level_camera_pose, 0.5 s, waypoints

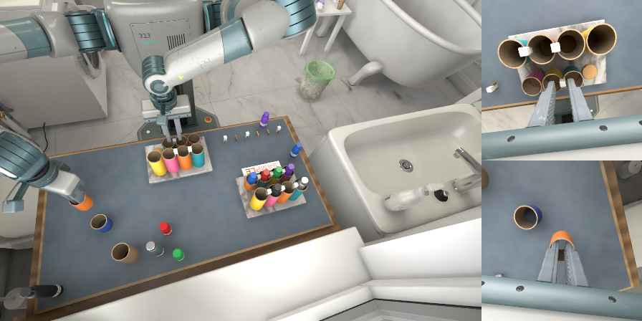R -398 694 220, 0 100 -1, -97 0 25, 12. L -153 667 440, 0 100 0, -96 0 -27, 24. Base. Camera 778, 10 88 47, 99 -11 0
R401673305500600499403500525012 L462667360500600500404500473024 B500500500

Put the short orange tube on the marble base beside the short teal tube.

R421670336500600500403500525017 L482663367500600500404500473020
